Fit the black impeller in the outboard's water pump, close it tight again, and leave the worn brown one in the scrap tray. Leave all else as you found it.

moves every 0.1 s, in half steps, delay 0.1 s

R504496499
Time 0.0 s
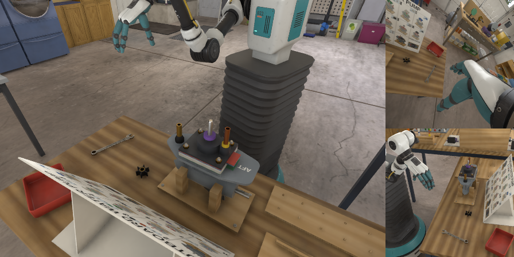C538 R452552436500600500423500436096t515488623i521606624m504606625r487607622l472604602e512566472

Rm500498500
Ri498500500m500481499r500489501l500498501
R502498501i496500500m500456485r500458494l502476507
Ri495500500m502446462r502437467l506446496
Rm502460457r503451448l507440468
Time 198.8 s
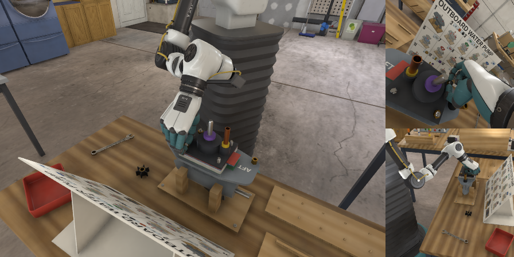C538 R495591351500600500459500409002t517534606i521558607m506544571r490540563l479539557e476564446

R502498501500424500500t500503498i502496498m500500501r500500501l500500501
R502498501501470498500t500499500i503500500
R501498503501532498500t500497500i503503500
R501498503500580500500t500496500i501503500
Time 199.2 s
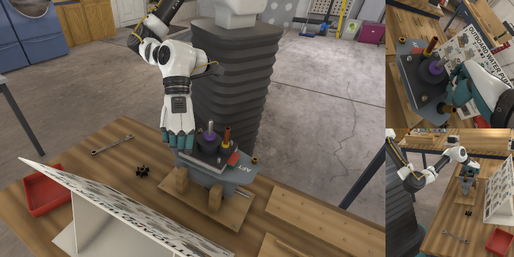C538 R495591351500600500508500400003t518533606i521559608m506544571r490540563l479539557e459554447

R503498503499608502500
R505496504499610502500t500504501i498498500m500500503r500500503l500500502
R506496502499578502500t500504501i497495500
R504496501499540502500t500504500i498495500
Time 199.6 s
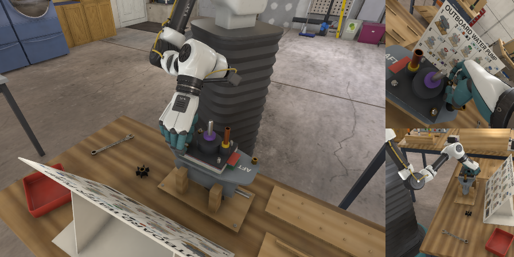C538 R495591351500600500447500415005t518532606i520560608m506544573r490540565l478539559e483566445

Rt500503500i499500500
R499498502500494500500t501504498i501495497m500500499r500500499l501500499
R499498502500458500500t501510494i502490493m500500497r500500497l501500497
R500498500500418500500t502514491i503485490
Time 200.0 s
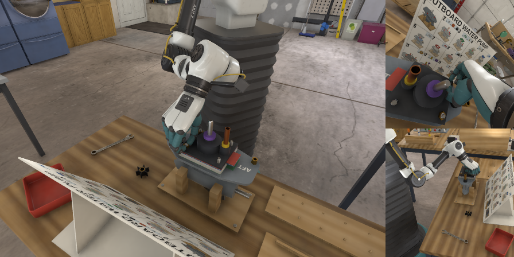C538 R495591351500600500440500420003t517534607i518560608m506544574r490540566l478539559e485567444

R501496498500392500500i503486491m500500497r500500497l501500497
R501494498500390500500t501510495i502489494
R503492499498424499500t500503499i500497499m500500501r500500501l500500501
R504492501498468499500t499498501i499503501
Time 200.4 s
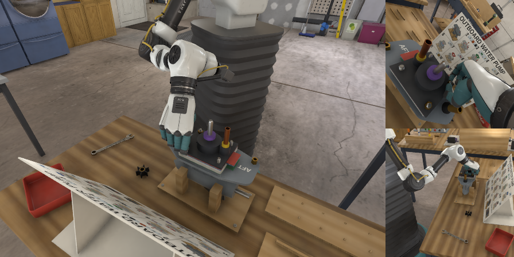C538 R495591351499600501494501400000t519535605i519557607m506544570r490540562l479539556e463557447

R504494501499532497500t499496501i499505500
R503496503500580500500t499496501i499504500
R504498501500608500500t500498500
R506496502500608500500t499505500i500495500m500500503r500500502l500500502
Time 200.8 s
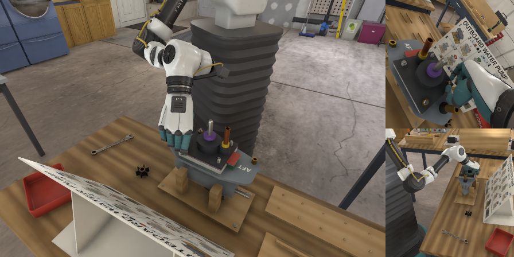C538 R495591351500600500478500402007t518531607i518562608m506544572r490540564l479539557e472562447

R506496502500576500500i501495500
R503496503499540502500i501495500
Rt501501498i501497498
R499498502500494500500t501507496i501492495m500500497r500501498l501500498
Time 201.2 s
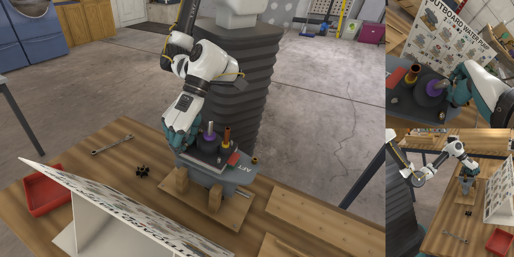C538 R495590351500600500439500421002t517534607i518559609m506543574r490540566l478539559e485567444

R500498500500456500500t502512492i502487491r500500497
R500498500500418500500t502514492i503487492m500500497r500500497l501500497
R501496498500392500500t502515492i503486492m500500497r500500497
R503496499500390500500t502512495i502490495
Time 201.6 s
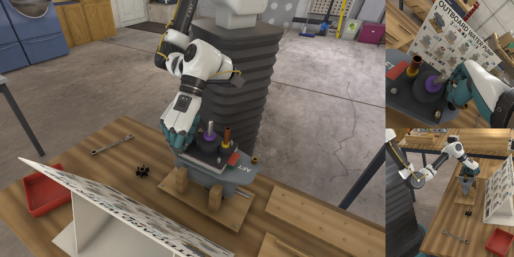C538 R495591351500600500468500405002t517534606i518558607m506544571r490540563l479539556e469561447

R502496501500424500500t501504498i501496498m500500501r500500501l500500501
Rt500499500i500501500
R504498501t499496500i499503500
Ri499503500
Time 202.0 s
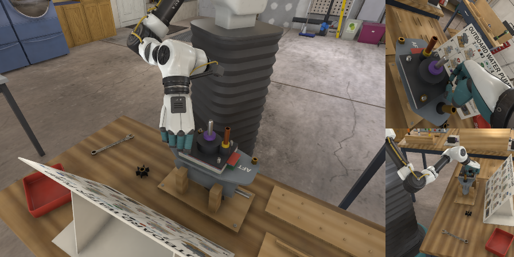C538 R495590351500600500510500401003t518533606i518559607m507543571r490540563l479539557e457552447

hold
Ri500502500m500500501r500500501l500500501
Ri500502500m500500502r500500502l500500502
Rt501500500
Rm500500502
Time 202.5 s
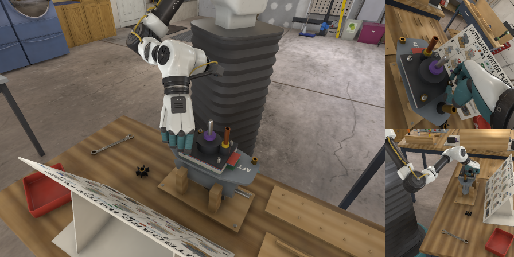C538 R495591351500600500510500401008t517530606i518563607m507543573r490540565l479539559e457552447

Rr500500501
Rl500500501
R504496501500522500500
R501498503500560500500
R503498503500596500500
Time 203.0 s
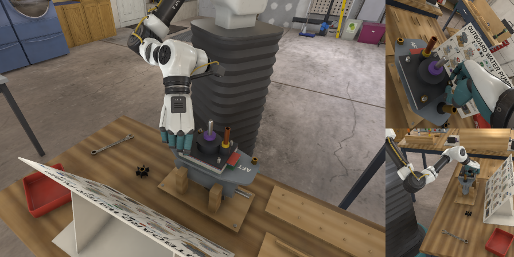C538 R495591351500600500495500400008t518530606i518563607m507543574r490540566l478539560e462556447

R503498503500610500500
R506496502499594502500t500505500i500496500
R504496501499558502500
Ri501495500
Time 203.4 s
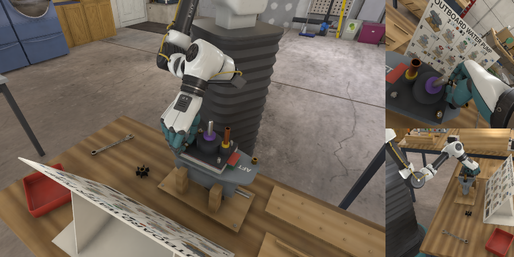C538 R495590351500600500440500420004t518533606i518561608m507543574r490540566l478539560e484567444

Rt500499500i500499500
R499498502500476500500t501502498i501496498m500500499r500501499l500500499
R500498500500436500500t501508495i502492495m500500497r500500497l500500497
R500498500499402502500t501513493i502488493l501500497
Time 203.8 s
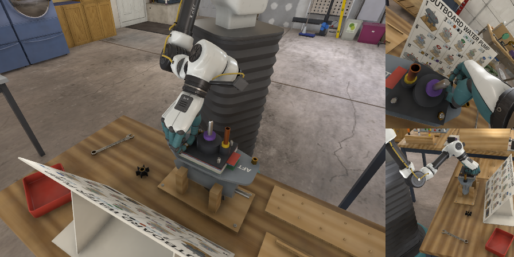C538 R495591351500600500446500416003t518533606i519559607m507543574r490540565l478539559e484566444

R500496500500386500500t501514493i502488493m500500497r500500497
R502496501500404500500t500507497i501494497m500500499r500501500
R502496501500444500500t499500500i501500500m500500502r500500502l499500501
R502496501500502500500t499497500i500502500r500500502
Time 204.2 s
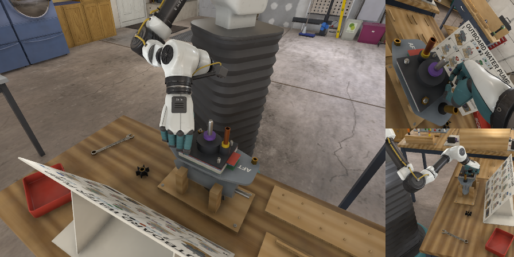C538 R495591351500600500509500400003t520534606i519559608m507543571r490540563l479539557e458553447

R501498503500558500500t499496501i500503500
R503498503500598500500t500497500l500500501
R505498504500612500500t500499500i500502500
R508496503500594500500t499505500i500495500m500500501r500500502l501500502
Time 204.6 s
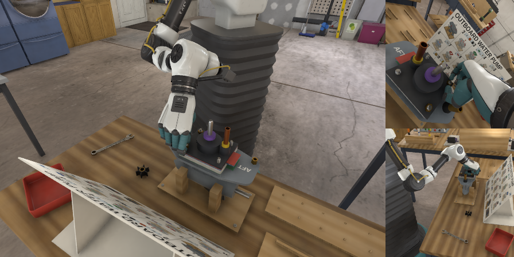C538 R495591351500600500461500408008t519530606i519562608m507543573r490540565l478539558e476564446

R506496502499558502500i500495500
Ri500495500
R499496502499504502500i499501500
R499498502500476500500t501503497i501495497m500500499r500500499l500500499
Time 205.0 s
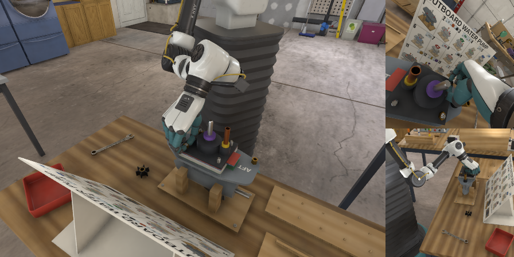C538 R495590351500600500439500421003t518534607i518559608m507543574r490540566l479539560e486567444

R499498502500436500500t501509494i502490494m500500497r500500497l500500497
R500496500500402500500t501513492i503485491
R500496500500386500500m500500497r500500497l501500497
R502496501500404500500t500507497i501493497m500500499r500500499l501500500
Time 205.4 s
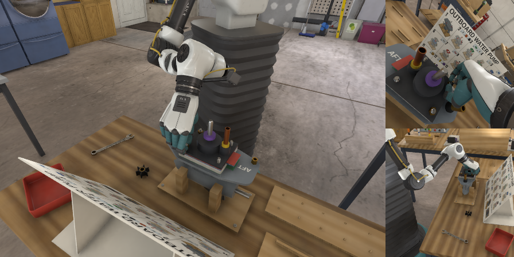C538 R495591351499600500486500401002t519534606i519558607m507544571r491540563l479539557e466559447

R502496501500444500500t499500500i500501500m500500502r500500502l500500502
R501496503501502498500t499498500i500502500r500500502l500500502
R501496503498558499500t500495501i500504499
R503498503498598499500t500496501
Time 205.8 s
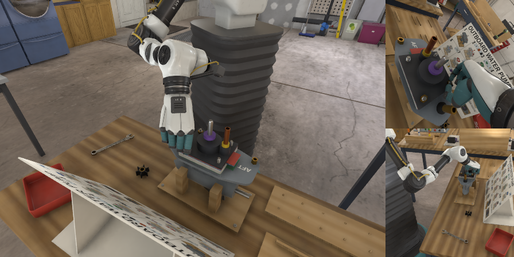C538 R494590351500600500496500400005t518532606i519560607m507543572r491540565l479539558e461556447

R505498504500614500500t500499500i500503500
R508496503500594500500t499505500i500496501m500500502r499500501l500500501
R506496502499556502500i500496501
R502496501499522502500t499504500i500495500
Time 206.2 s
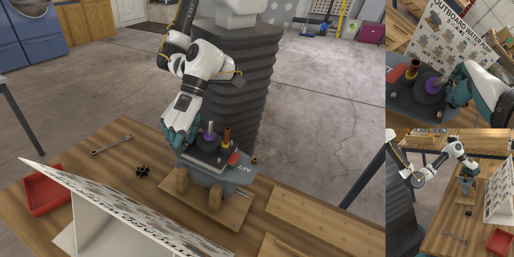C538 R495590351500600500441500419003t518533607i519560608m507543574r490540565l479539559e484567444

R499498502502504501500i499501500
R499498502502476501500t500503497i500495497m500500499r500500499
R499498502500436500500t501510494i502489494m500500497r500500497l500500497
R500498500500402500500t502514492i503485492
